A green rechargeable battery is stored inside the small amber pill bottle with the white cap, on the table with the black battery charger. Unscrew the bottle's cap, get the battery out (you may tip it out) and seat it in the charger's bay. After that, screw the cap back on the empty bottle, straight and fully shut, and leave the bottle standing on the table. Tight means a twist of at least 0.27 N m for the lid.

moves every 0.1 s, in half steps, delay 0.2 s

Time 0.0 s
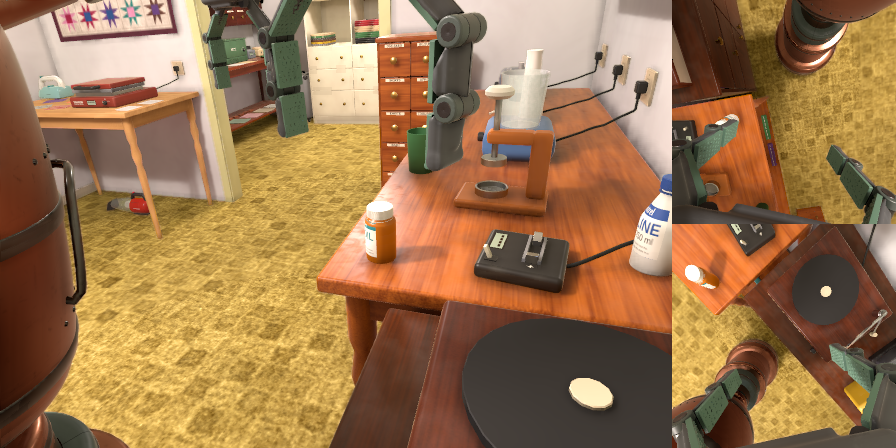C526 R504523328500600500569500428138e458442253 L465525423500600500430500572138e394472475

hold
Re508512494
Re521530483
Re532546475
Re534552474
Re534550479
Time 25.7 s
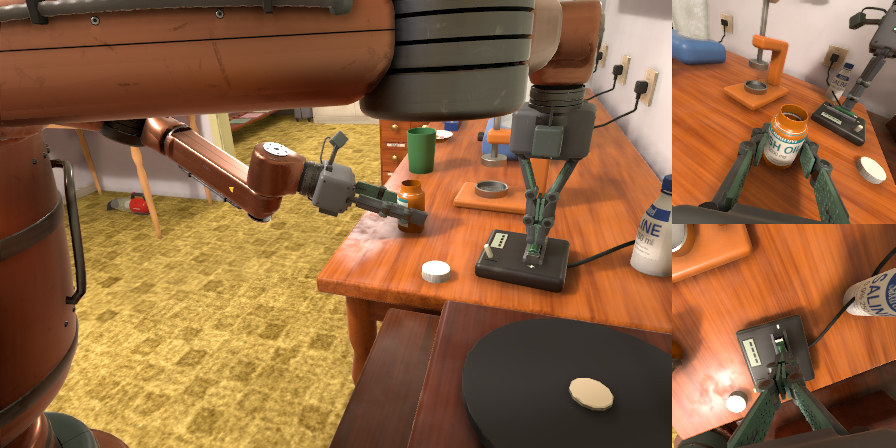C526 R570577393500600500587500451000e517504321 L530584431593537500500500400047e392539471

R500524500
R500524500
R500524500
hold
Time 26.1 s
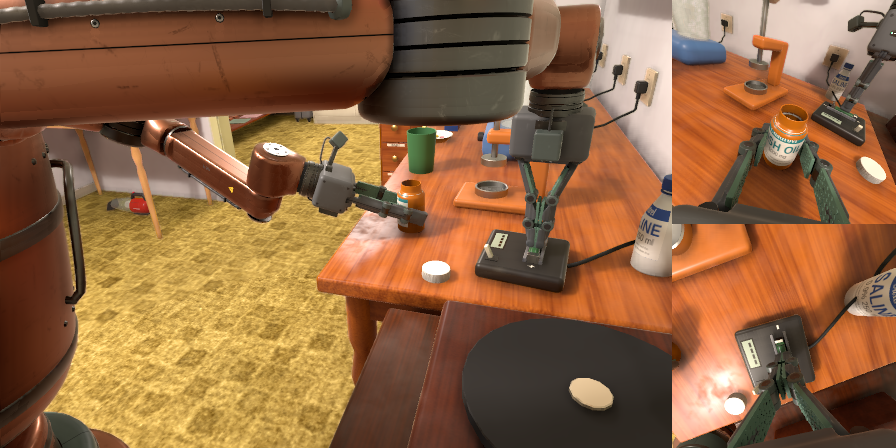C526 R570579393500600500587500451000e517504321 L529584431593537500500500400047e392539471

hold
R499510498e501494497
R496492500500498500540
R484466499500482500540
R468444498500462500540
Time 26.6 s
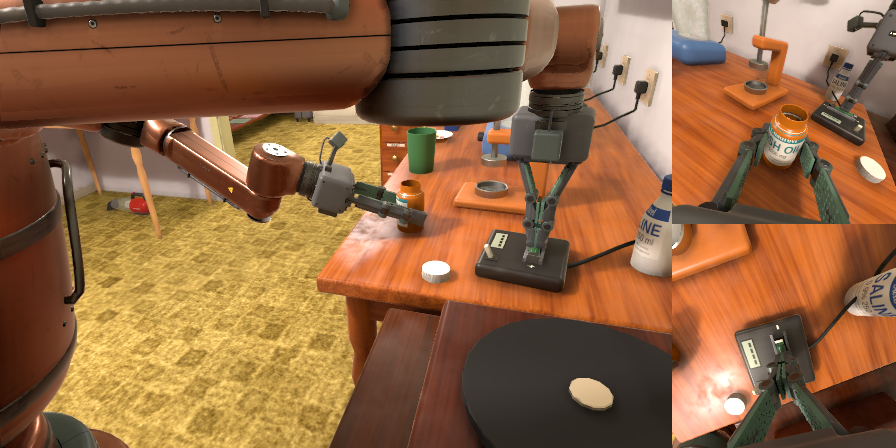C526 R570579393501600500587500451000e517504321 L529584431593537500500500400047e392539471

R446440495500428500540
R430456495498402501540 L498502501
R423478494498382501532
R424490495499376503500e497486463
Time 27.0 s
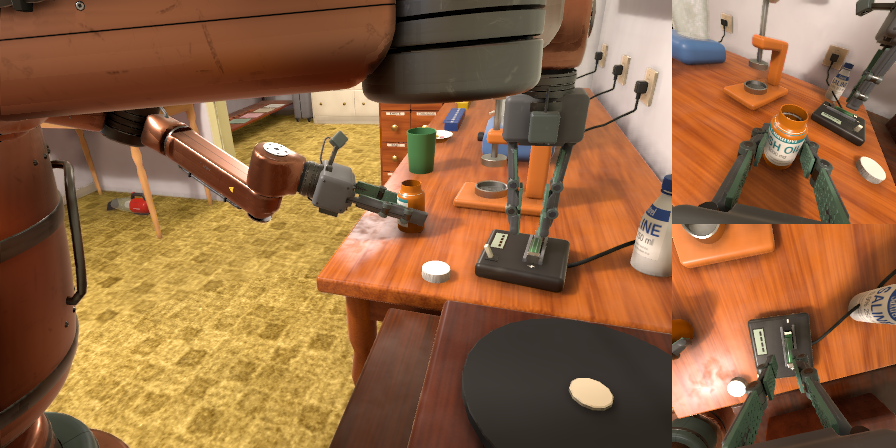C526 R566571393501600500595499470030e517500317 L529584431593537500500500400047e392539471

R423504494499374503500e497492463
R426512495499374503500e497492472
R426522495498376501500
R430526495498382501500
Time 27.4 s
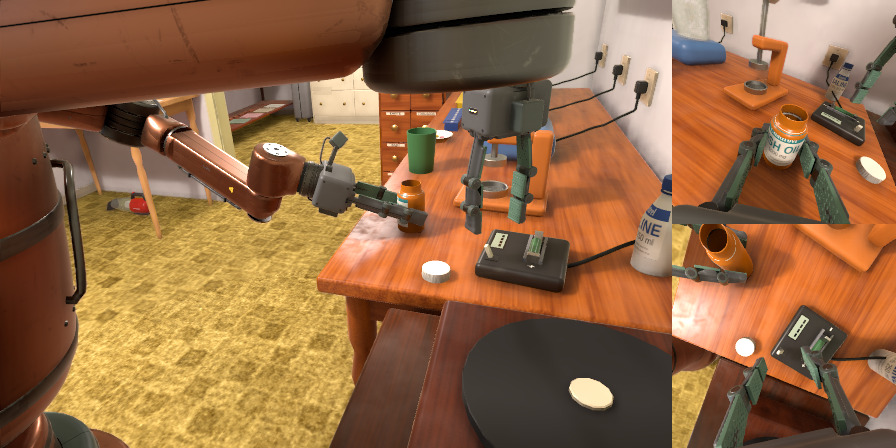C526 R552568392501600500591499542062e517497309 L529584431593537500500500400047e392539471

R433528495501396502500 L500502500
R440528496501414502500
R454522498501442502500
R466516499498464501500
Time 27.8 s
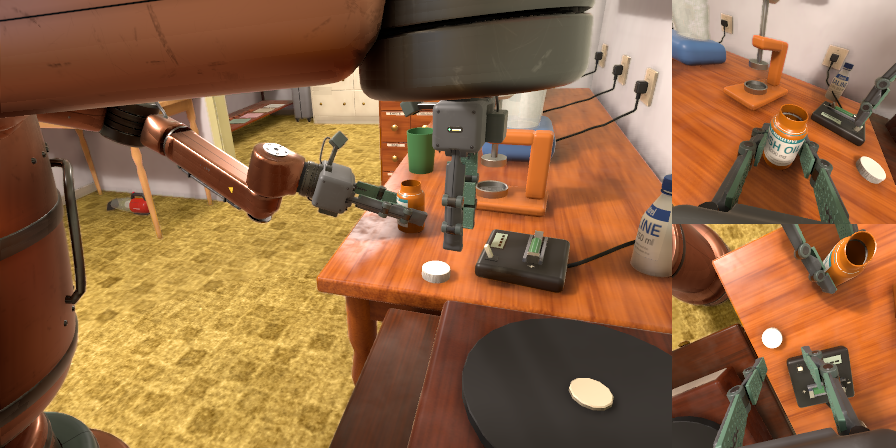C526 R539573391501600500540500592062e516498304 L529584431593537500500500400047e392539471

R482508500498482501500
R491504500
hold
hold
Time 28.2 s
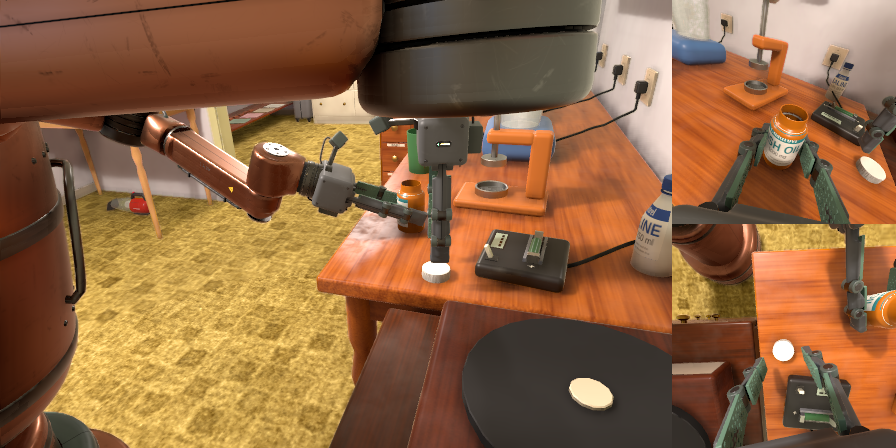C526 R533576390501600500512500599062e516499303 L529584431593537500500500400047e392539471

hold
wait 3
R500514500500500500494
R501528502
R501548502
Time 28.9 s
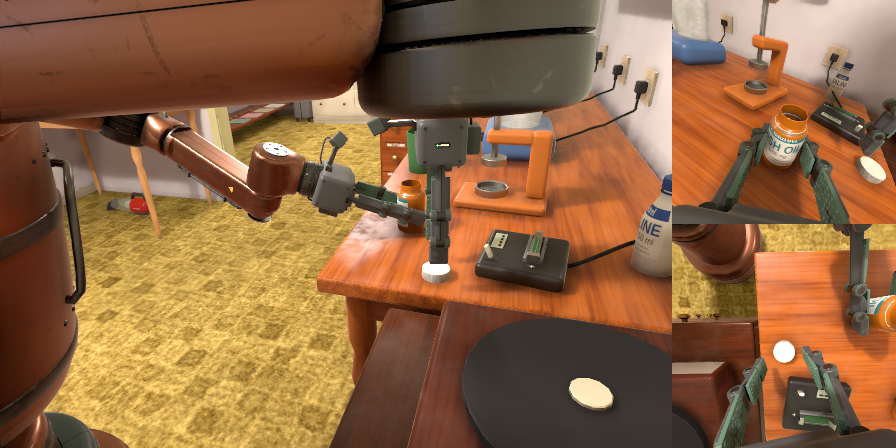C526 R532576390500600500511500599062e516499303 L529584431593537500500500400047e392539471

R501554502
R500550500
R498536501e500510500
hold
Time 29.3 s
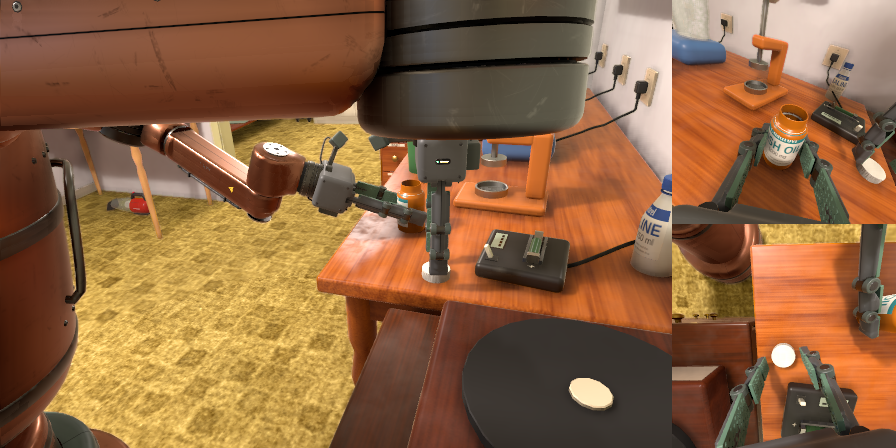C526 R533583390500600499511501599056e516503304 L529584431593537500500500400047e392539471

R500506500
hold
R500502500500500500473
hold
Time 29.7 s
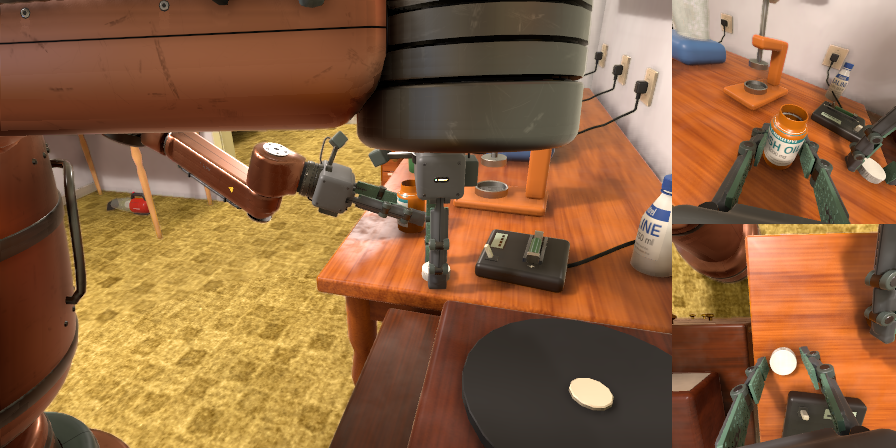C526 R532587391500600500511500599056e516504304 L529584431593537500500500400047e392539471

hold
hold
hold
hold
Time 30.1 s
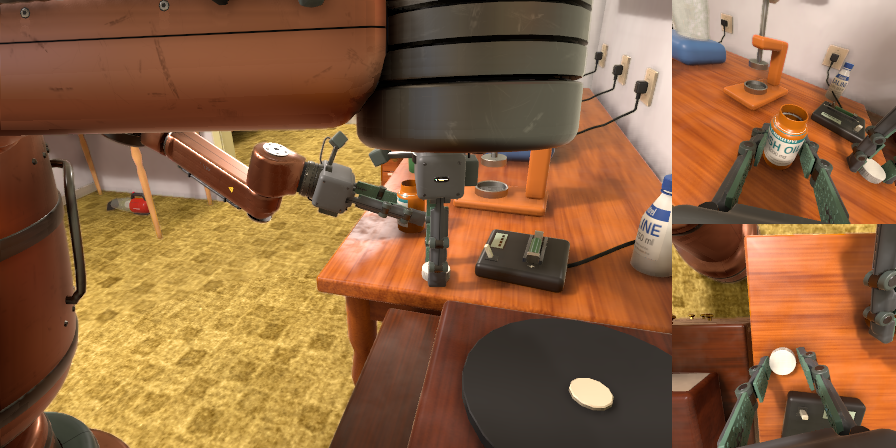C526 R533587391500600500511500599043e516504304 L529584431593537500500500400047e392539471

hold
hold
hold
hold
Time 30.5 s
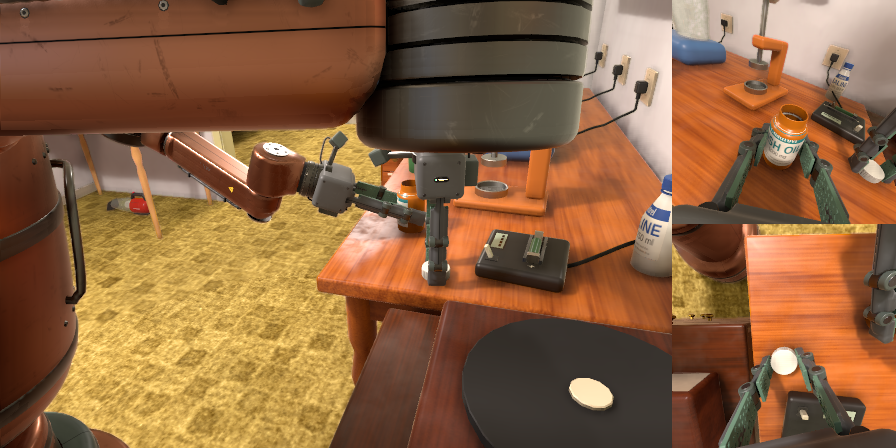C526 R533587391500600500511500599040e516504304 L529584431593537500500500400047e392539471

R499486498
R499468498500496500500
R501438502500482500500
R500418509500462500500
R499404530500438500500
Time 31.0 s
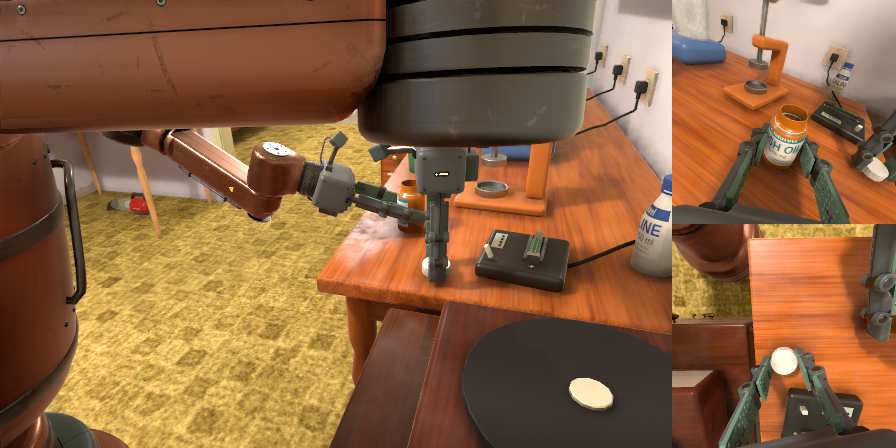C526 R533584390500600500510500599040e516503304 L529584431593537500500500400047e392539471

R496404555500418500500
R494422590498400501500
R491444616498388501500e503492614
R488468633500384500500e498500631
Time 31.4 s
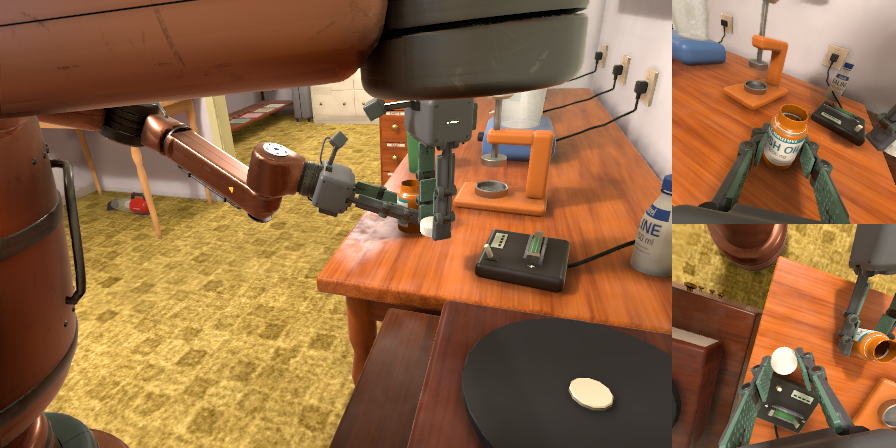C526 R532568396500600501472500596040e516498306 L529584431593537500500500400047e392539471

R488480633502390499500
R491492616502412499500
R494500595502436499500
R495506567502460499500
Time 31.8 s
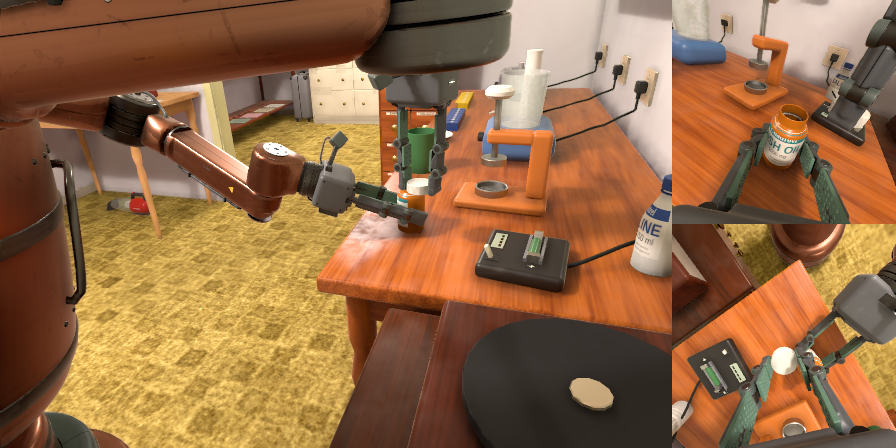C526 R530562419499600500417500556040e516497328 L529584431593537500500500400047e392539471

R497506544502478499500
R497504521502490499500
R500500509
hold
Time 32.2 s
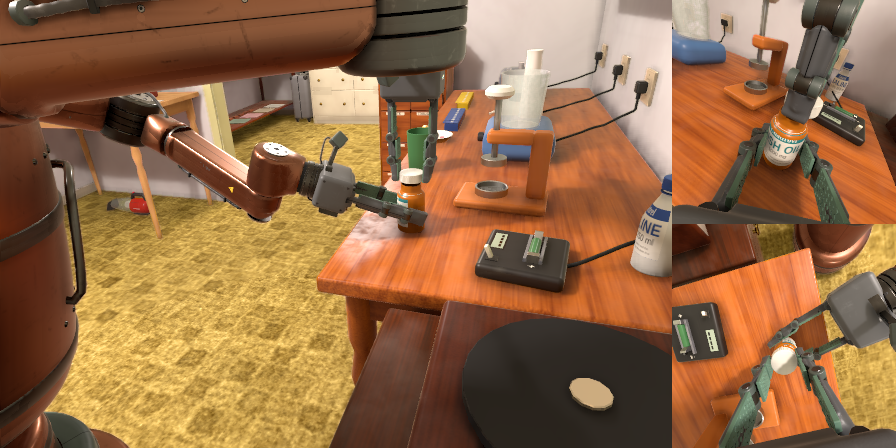C526 R529563430499600500406499535040e514499342 L529584431593537500500500400047e392539471

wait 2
R501508497
R501516497
R501522497
R499520498
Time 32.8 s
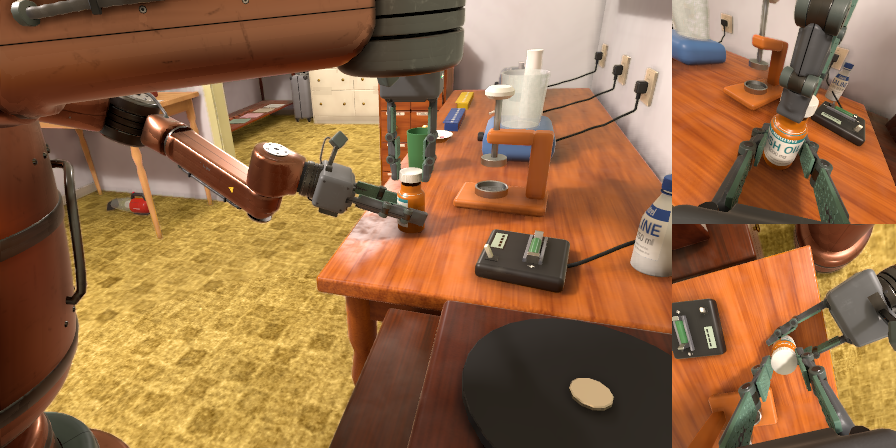C526 R529563431500600500406499534040e513499343 L529584431593537500500500400047e392539471

R499518498
R499522498499502498500
R499524498497514499500
R499524498497530499500
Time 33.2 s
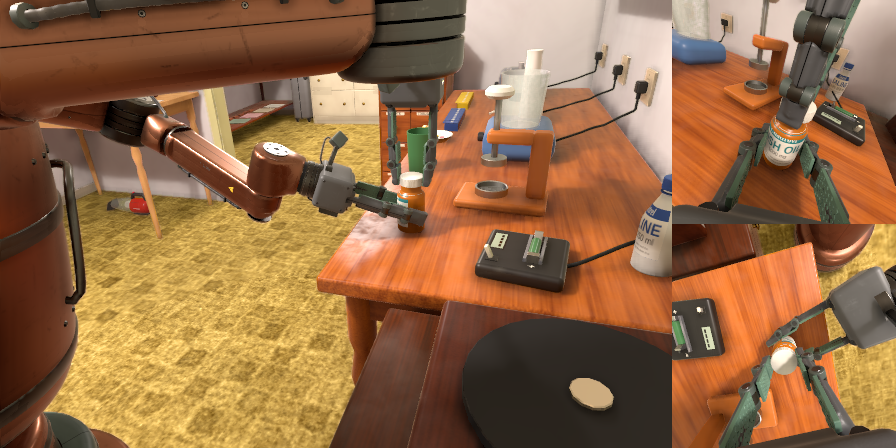C526 R530565431500600501406500534040e513500342 L529584431593537500500500400047e392539471

R499524498497554499500e500504500
R499524498498574501500
R499524498497598499500
R500524500497614499500
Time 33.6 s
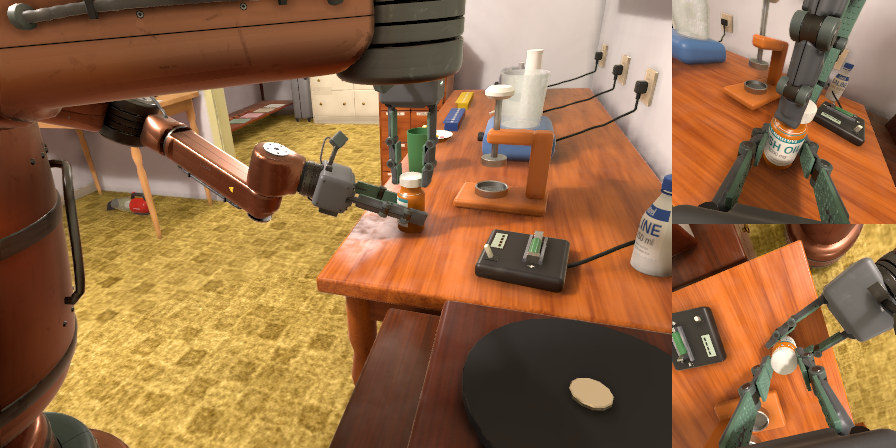C526 R529565431500600501412499547040e513501342 L529584431593537500500499400047e392539471

R501524497497626499500
R501524497498630501500e499506498
R499508498500630500500e500498500
R501508497500630500500e500498500 L499502503
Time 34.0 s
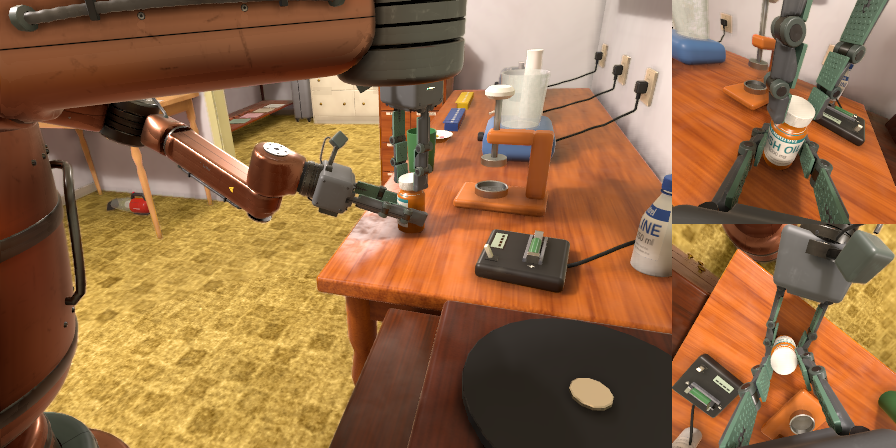C526 R529567431500600501457500590041e514502342 L529584431593537500500500400047e392539471

R501508497498630501500e499502498
R501508497498630501500e499502503
R499508498500630500500e500504500
R499508498500630500500e500504500
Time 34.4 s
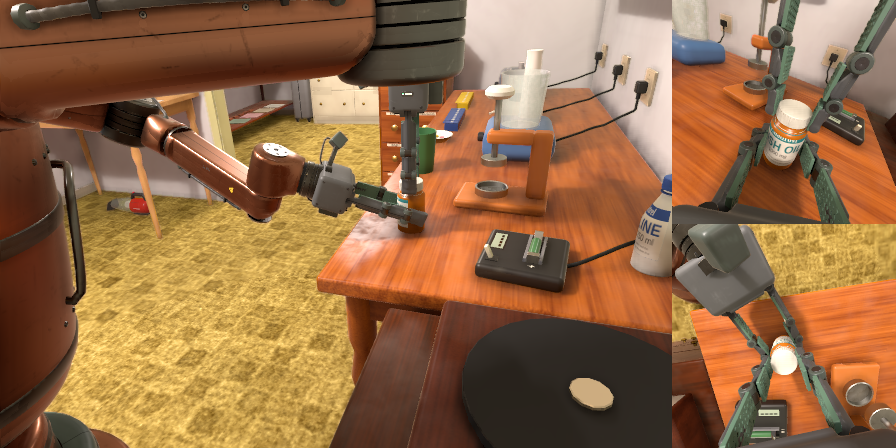C526 R529567431500600501533499594040e513501342 L529584431593537500500500400047e392539471

R499508498498632501500e499504503
R501508497498632501500e499504503
R501508497498632501500e499504498
R501508497500630500500e500504496
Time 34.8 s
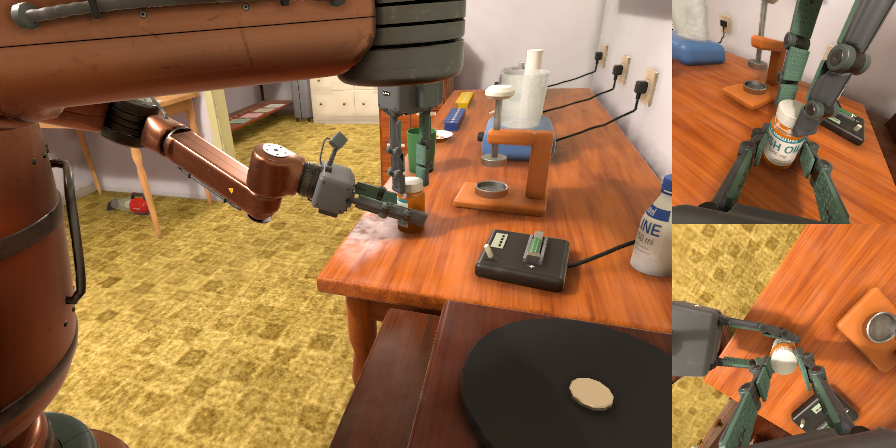C526 R529567432501600501590499543040e513501343 L529584431593537500500500400047e392540471

R499508498500630500500e500504500
R499508498500630500500e500504500
R499508498500630500500e500504500
R501506497500630500500e500504500
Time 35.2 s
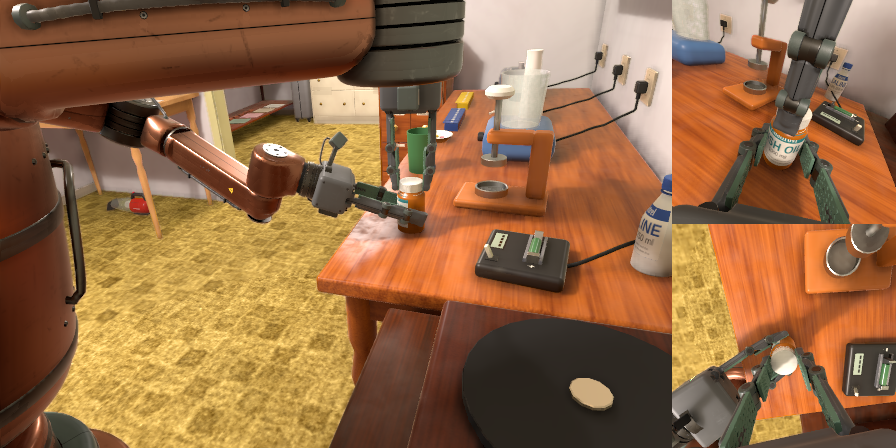C526 R529567432500600501594500466040e513501343 L529584431593537500500500400047e392540471

R501506497500630500500
R501506497500630500500
R499506498500628500500
R499506498500620500500e501502502
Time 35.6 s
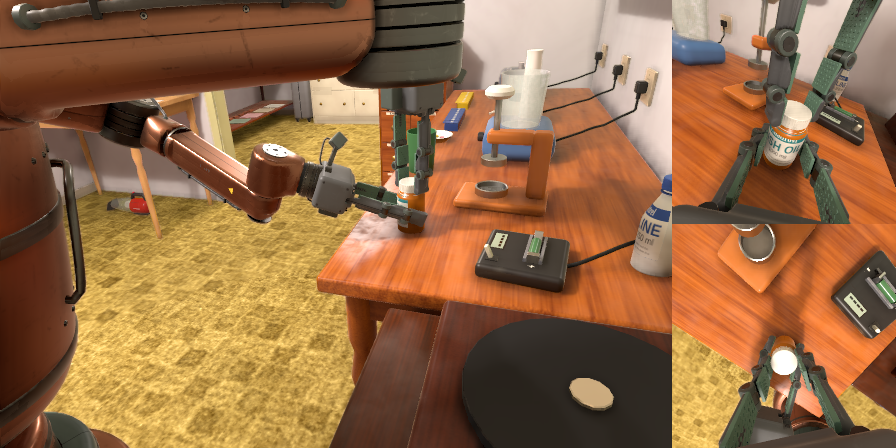C526 R530568431500600500542500409040e513502343 L529584431593537500500500400047e392540471

R499506498500604500500
R499506498500586500500
R500506500500562500500
R500506500500542500500
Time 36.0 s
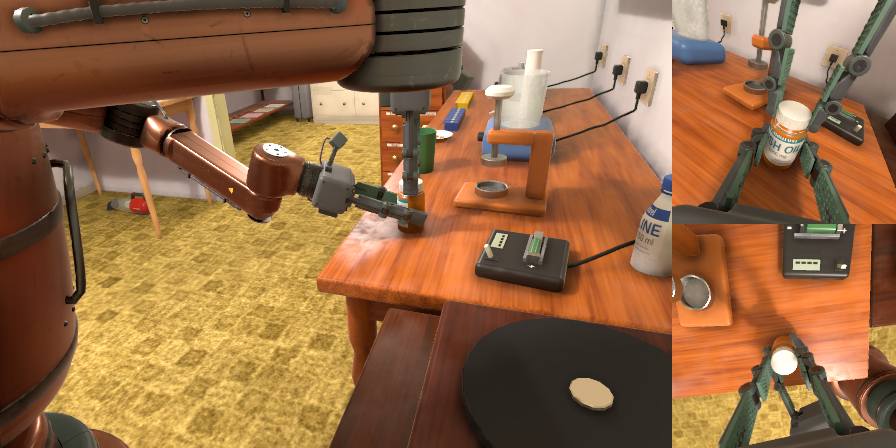C526 R530568431500600500471500404040e513502343 L529584431593537500500500400047e392540471

R500506500500522500500
hold
hold
hold
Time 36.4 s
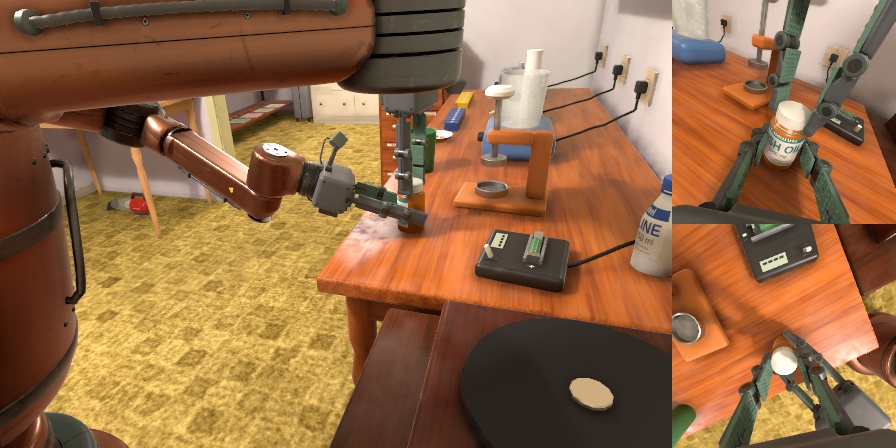C526 R530568431500600500444500417040e513502343 L529584431593537500500500400047e392539471

R500506500500514500500
R500506500500530500500
R502506499500554500500e500498500
R501506497500568500500
